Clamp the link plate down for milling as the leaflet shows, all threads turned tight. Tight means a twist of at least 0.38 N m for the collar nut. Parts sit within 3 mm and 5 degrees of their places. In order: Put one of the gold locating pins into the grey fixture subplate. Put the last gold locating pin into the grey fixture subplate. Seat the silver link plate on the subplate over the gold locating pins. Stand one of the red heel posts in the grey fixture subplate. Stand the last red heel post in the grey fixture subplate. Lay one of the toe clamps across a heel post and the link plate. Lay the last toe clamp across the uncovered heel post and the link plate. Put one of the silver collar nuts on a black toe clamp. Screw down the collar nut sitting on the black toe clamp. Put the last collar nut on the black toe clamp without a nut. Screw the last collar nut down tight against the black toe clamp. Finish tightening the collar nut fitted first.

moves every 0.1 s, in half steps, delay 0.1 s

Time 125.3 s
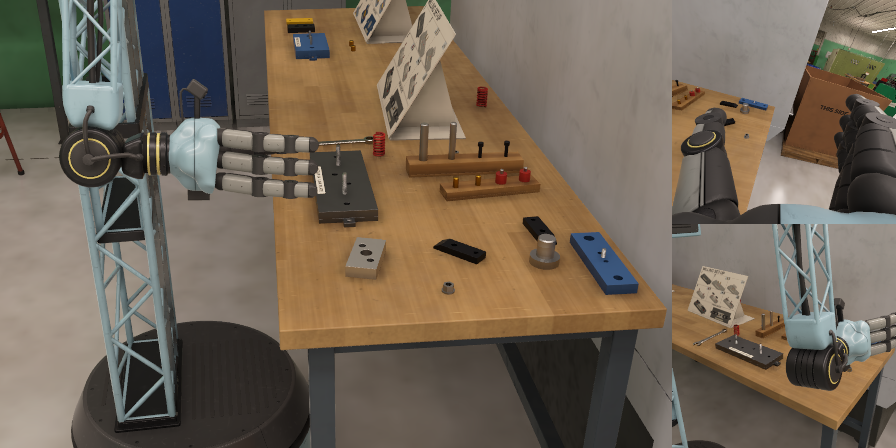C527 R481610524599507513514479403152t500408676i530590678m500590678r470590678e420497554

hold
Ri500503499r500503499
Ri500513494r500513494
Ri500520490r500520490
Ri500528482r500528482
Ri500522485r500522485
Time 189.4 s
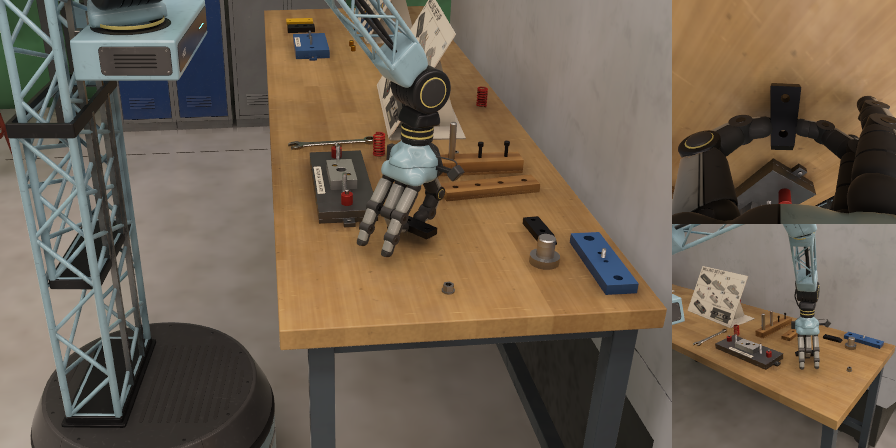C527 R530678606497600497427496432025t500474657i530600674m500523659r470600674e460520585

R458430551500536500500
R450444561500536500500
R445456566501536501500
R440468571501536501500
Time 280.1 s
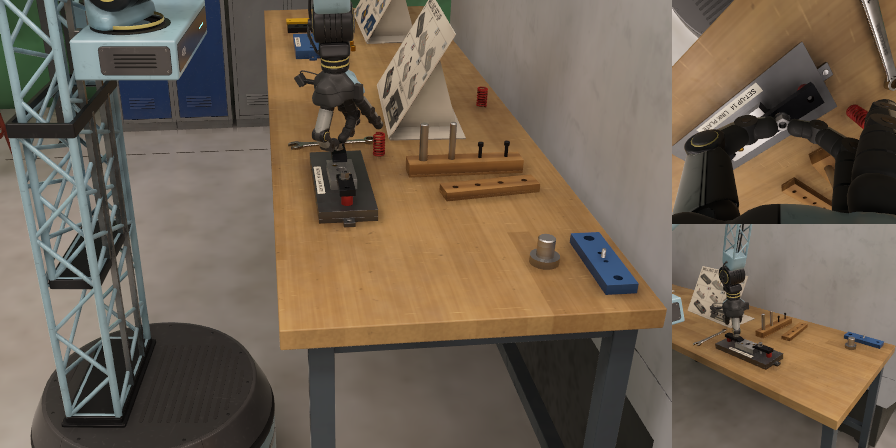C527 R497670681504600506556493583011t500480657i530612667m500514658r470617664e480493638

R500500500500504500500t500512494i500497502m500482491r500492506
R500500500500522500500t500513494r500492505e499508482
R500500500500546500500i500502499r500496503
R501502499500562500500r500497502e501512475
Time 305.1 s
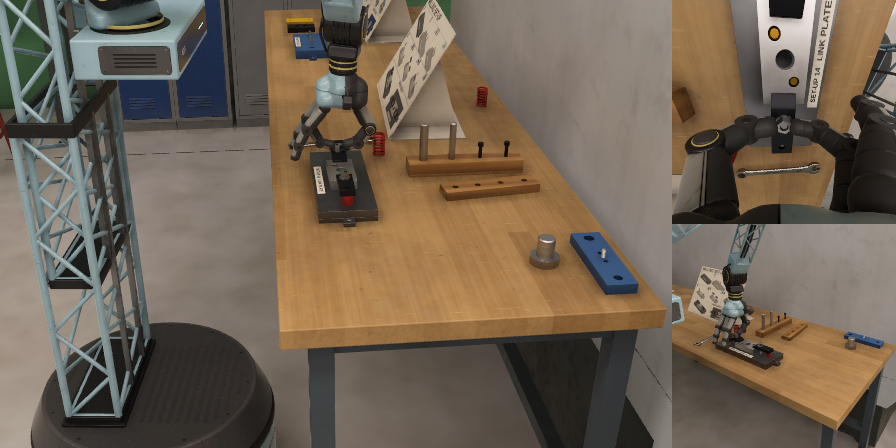C527 R497672681494600500400494493013t500480658i530595676m500516660r470596676e481508618

R496504504500526503500
R496504504499534501500
R496504504499532501500
R497504503500522503500e503506500
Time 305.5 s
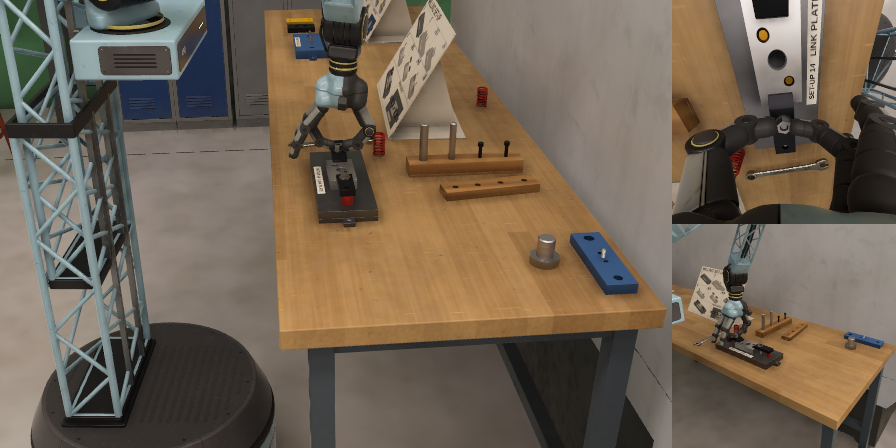C527 R497672681494600501401494511013t500480658i530595676m500516660r470596676e481507619

Ri500499500m500471480r500499500
hold
hold
R498500504499500501500t500511494m500483491
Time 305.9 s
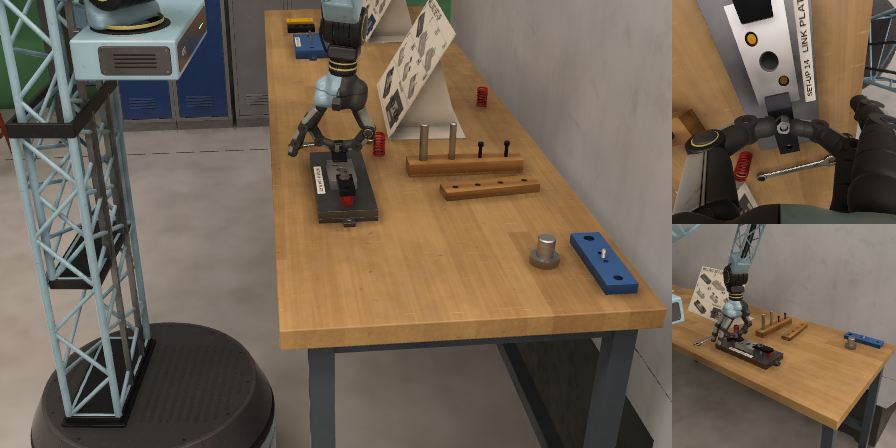C527 R497672681494600502402494517013t500480658i530594676m500516660r470595676e481507618

R500496503499498501500t500500501i500501500m500499500r500501500
R500496503t500499500m500500501
R500496503500498503500m500501500
R500496503500496503500t500499499
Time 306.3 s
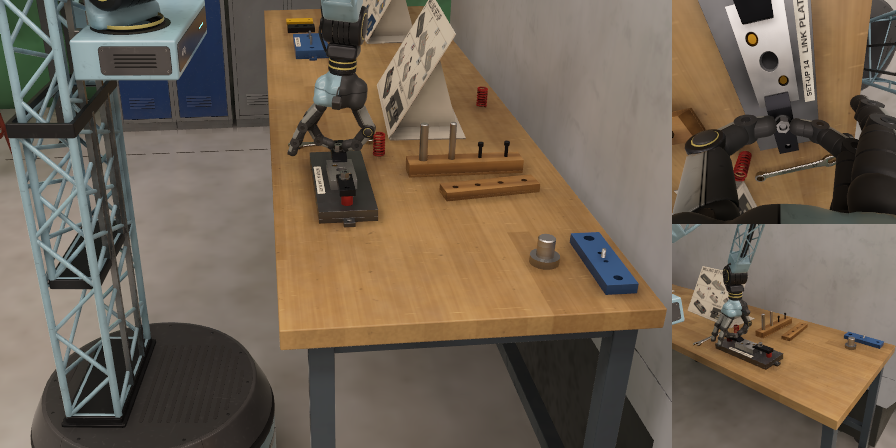C527 R497672681494600501402494516016t500478659i530595676m500518661r470596676e481507618

Rt500499499m500501499
R499498501500498500500t500495499i500502499m500505499r500502499
R499498501500498500500i500515492r500515492
R500498500500494500500t500497499i500520489r500520487
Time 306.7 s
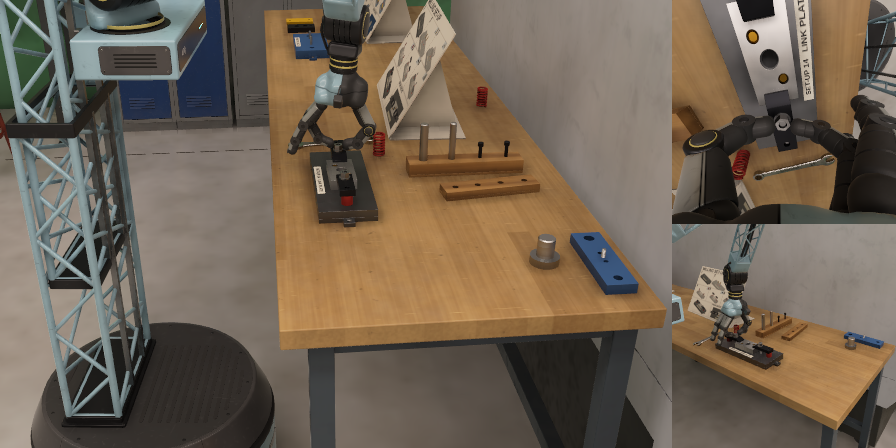C527 R496671681493600501401493514021t500476658i530596676m500520660r470597676e481507618

R500500500500490500500t500500499i500522486r500520487
R500500500500492500500t500502500i500514490r500515488
R500500500i500509493r500510492
Ri500506495r500506495
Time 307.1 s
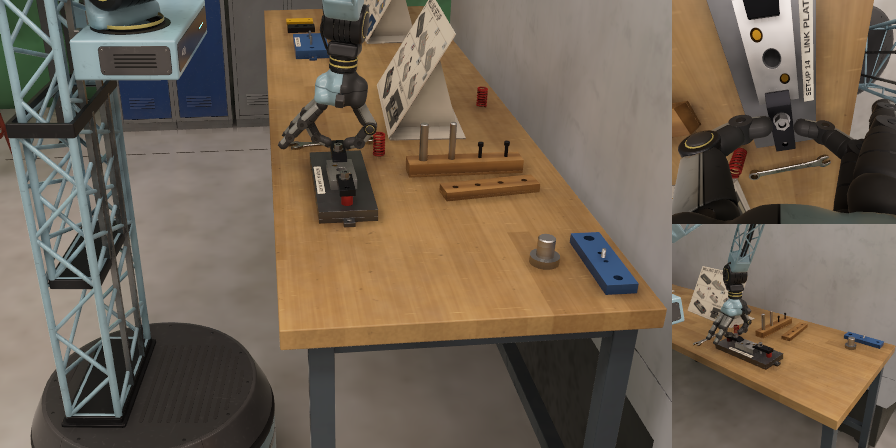C527 R496671681493600501401492509025t500474658i530619662m500523660r470619661e481507618

Ri500504496r500504497
hold
Ri500502498
hold
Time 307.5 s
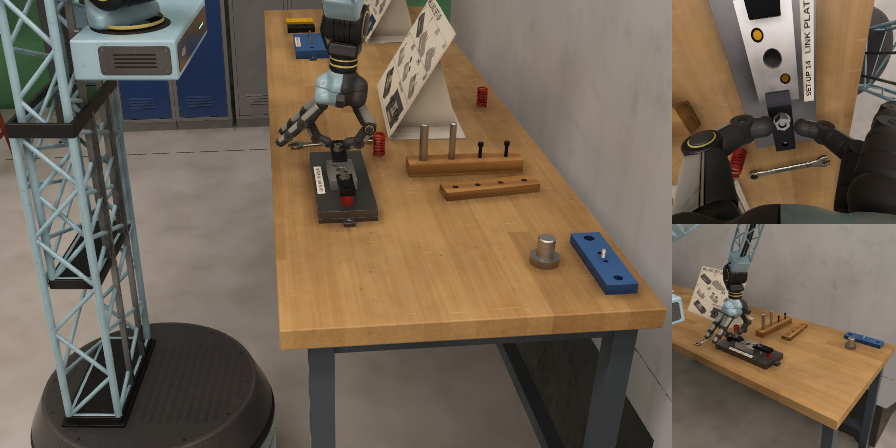C527 R497671681493600501401493509024t500475658i530621660m500523660r470625657e481507618

Ri500503497
R500500500500498500500t500502500i500503497m500499500
R500502500500486500500t500505500m500495500
R501504499499474499500
R501504499499470499500t500504500m500495500
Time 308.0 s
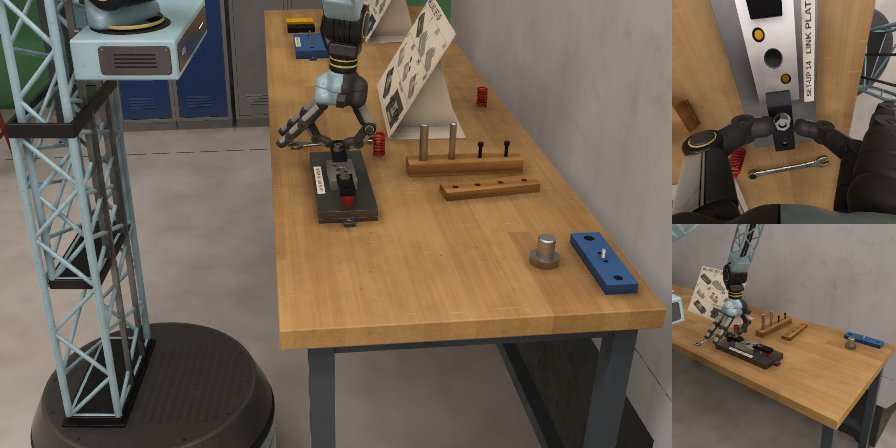C527 R497671681493600500400493503020t500478658i530621661m500521660r470625657e481508618

R501502499500468500500t500498500m500495500e502508493
R500502497500468500500m500495500
R500504497500470500500t500505497i500502498m500490495r500498501
Rt500514492i500499501m500479486r500495504
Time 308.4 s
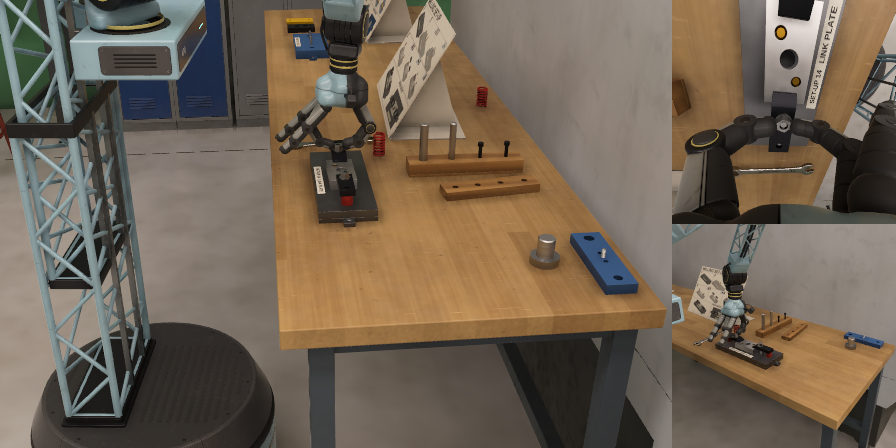C527 R497672680493600498402493480015t500478658i530621661m500516660r470625657e482509618

R503502500500498500500t500520488i500495504m500472479r500492507
R501500499500504500500i500493505m500472481r500492506
R500500500500506500500t500520488i500492506m500471480r500492506
R500502500500510500500i500492506r500492506
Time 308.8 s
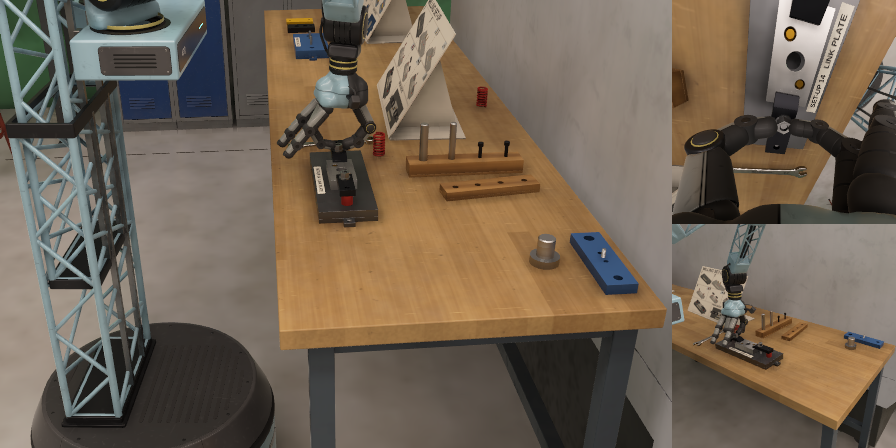C527 R497672681494600498403494477012t500480658i530614666m500516659r470616664e482509618

R500502500499512501500i500492505r500492505
R500502500500514503500i500495503r500492505
R500504500500514503500i500498501r500492505
R500504500500516503500i500496502r500492505
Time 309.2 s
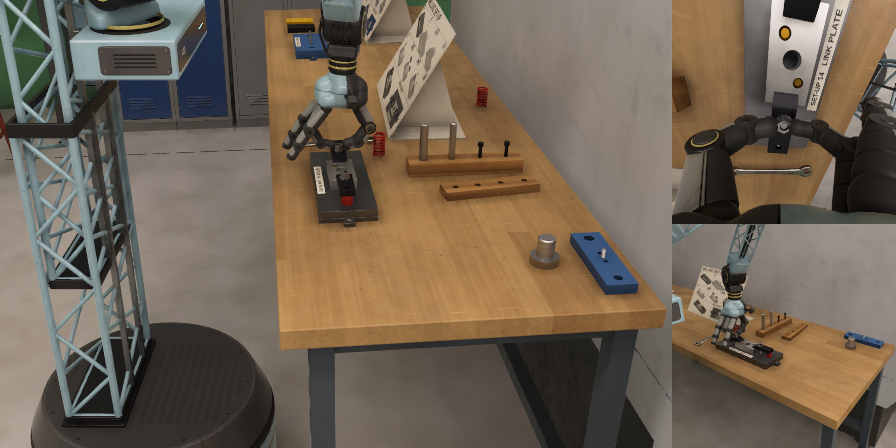C527 R497672681494600499401494484013t500480658i530606671m500516659r470607670e481508618

R500504500499514501500i500495503r500492504
R500504500499510501500
Ri500496502
Rr500496501
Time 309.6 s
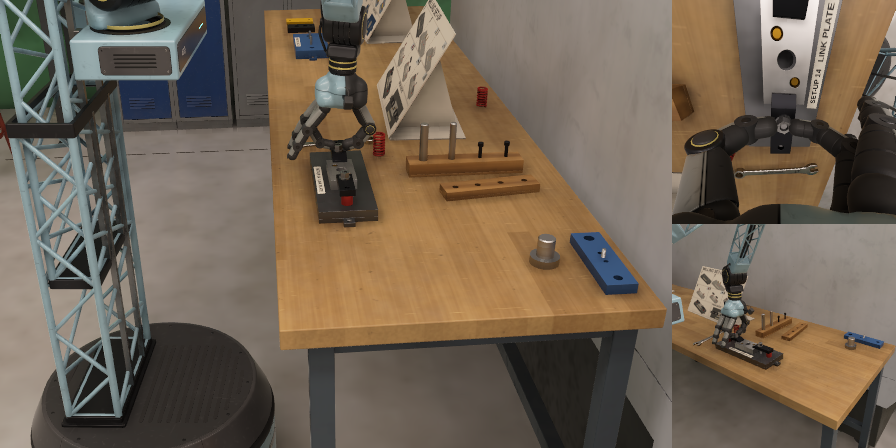C527 R497672681494600499401494491013t500480658i530602674m500516659r470598675e481508618

hold
R500504500500504503500i500498501m500470481
R500504500500514503500
R500504500499526501500
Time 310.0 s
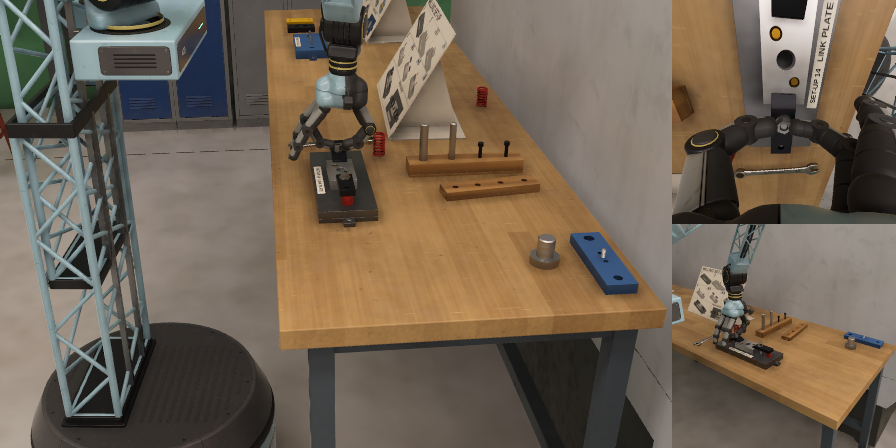C527 R497672681494600500400494494013t500480658i530599675m500516659r470594676e481508618

R500504500499532501500e503504500
R501504501499532501500
hold
R500504503500510500500
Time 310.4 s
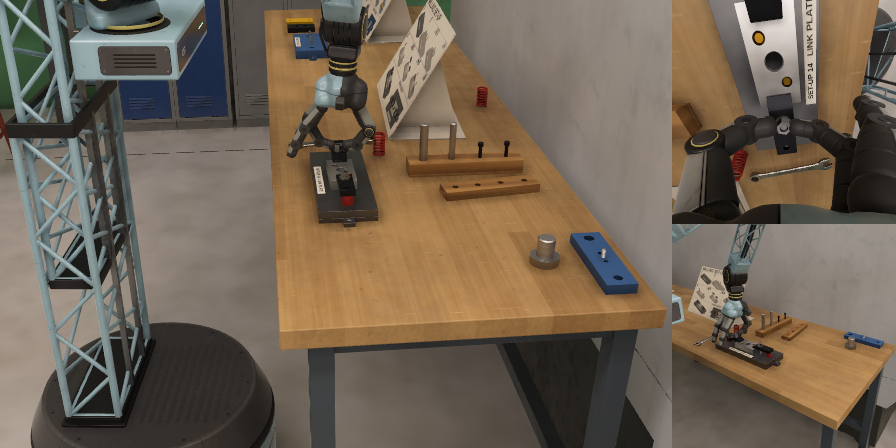C527 R497672680494600501401494512013t500480658i530598675m500516660r470594676e481508618

hold
hold
R500500503500500503500t500516490i500499500m500476486
R500498503t500506497m500491496
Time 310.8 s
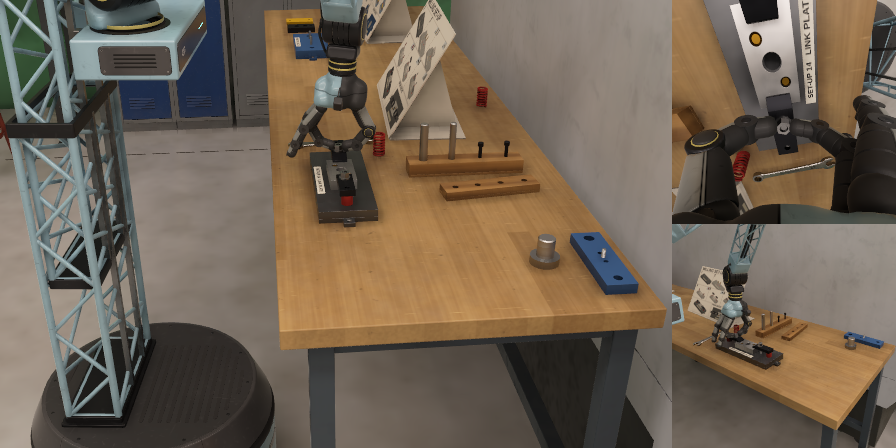C527 R497672680494600501401494512013t500480658i530598675m500516660r470594676e481508617

R500496503499500501500t500499500i500501500m500499500
R500496503499498501500i500501500m500501500
R501496504t500499500
R503496503500498500500t500499499m500501499
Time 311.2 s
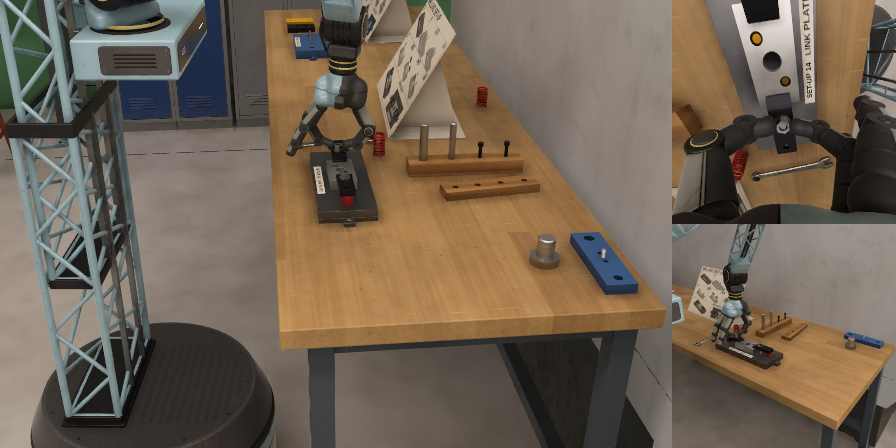C527 R497672681493600501401493511016t500478658i530599675m500518661r470594676e481508618

Rt500497499i500501499m500503499r500502499
R500498500500498500500t500496499i500510494m500505499r500511495
R500498500500494500500t500497500i500515491r500516491
R500500500500490500500t500499500i500516490m500503500r500521488
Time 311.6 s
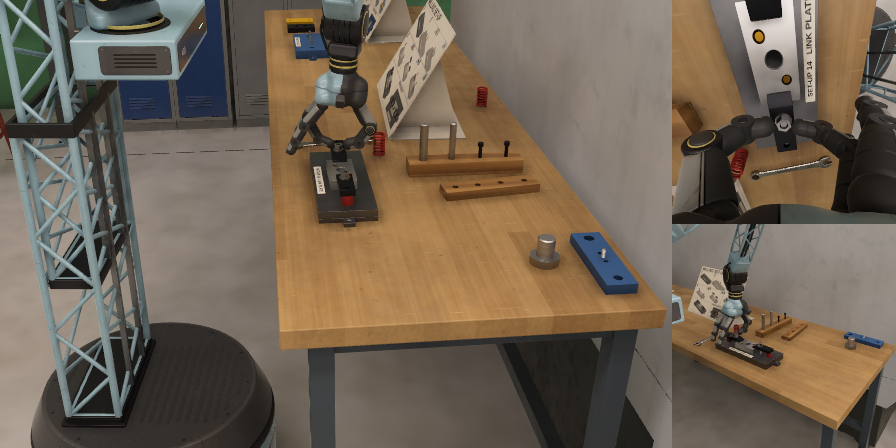C527 R497671681494600501401494508024t500475658i530606671m500522660r470603672e481507618

R500500500500492500500i500515490r500519487
Ri500511491r500514490
Ri500509493m500499500r500508493
Rr500505496
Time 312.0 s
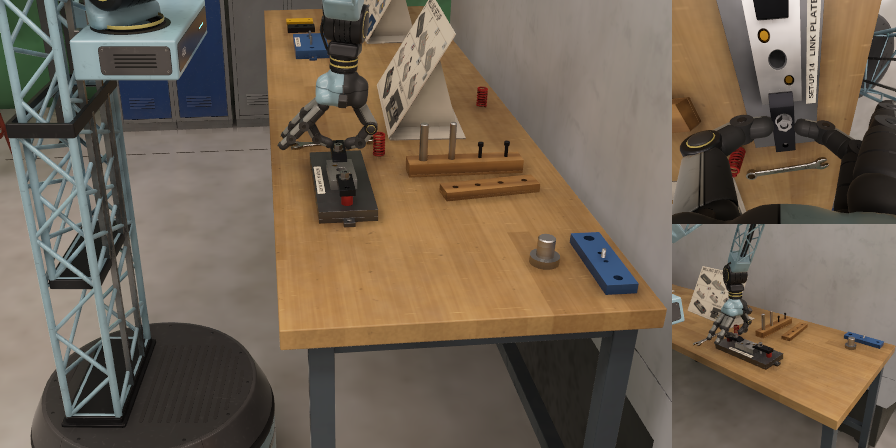C527 R497671681494600500400494505025t500475658i530619662m500523660r470622659e481507618

hold
Ri500505496
hold
Ri500502498
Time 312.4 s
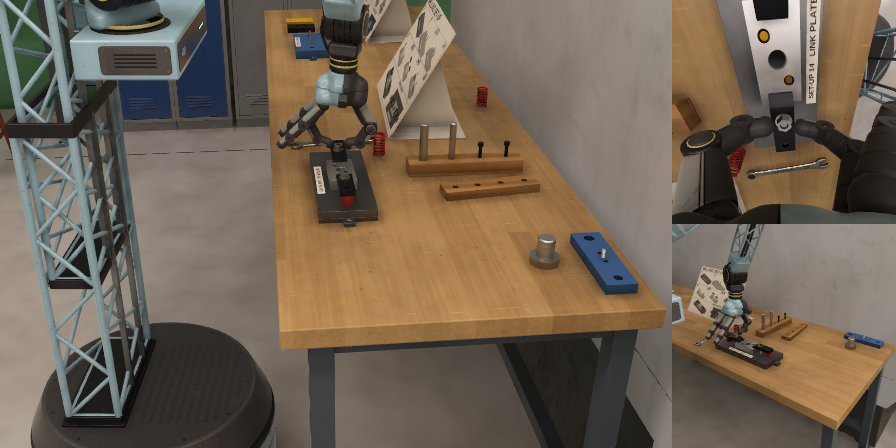C527 R497671681494600500400494505024t500475658i530624658m500522660r470625657e481507618

R500500500500498500500t500502500m500499500
R500500500500488500500t500505500m500496500
R500502500500478500500
R499504499500472500500t500504500m500496500
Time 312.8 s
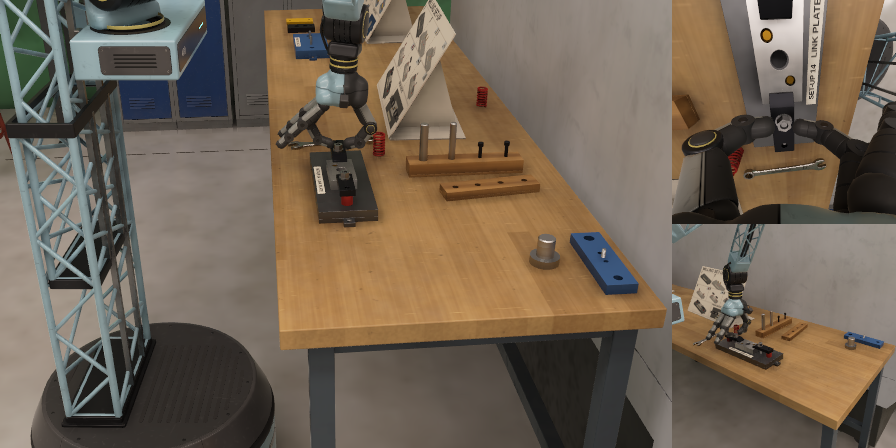C527 R497671681493600500400493497018t500478658i530624657m500520660r470625657e481508618

R499504499499472501500t500503500m500496500
R500502500499472501500t500503500m500496500
R500502500500476500500t500499500m500500501e503510494
R500502500500486500500t500505496i500497503m500489494r500497502
